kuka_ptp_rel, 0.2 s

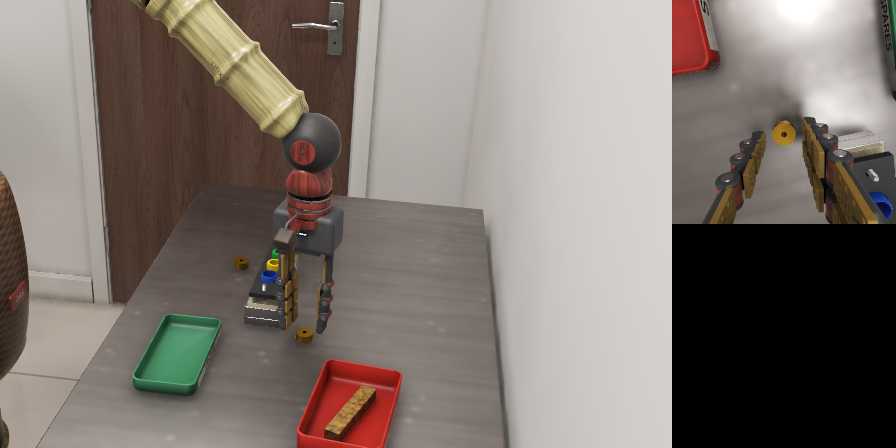R joints 11 36 27 69 0 48 -86, 714 -129 45, 1 0 -100, -97 25 -1, 38. Torso joints 243. Camera 821 -1220 747, -6 89 -45, 99 9 5

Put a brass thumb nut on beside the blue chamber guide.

PTP_REL {A1 -0.01, A2 0.71, A3 0.29, A4 -0.22, A5 0.00, A6 -0.78, A7 0.01}
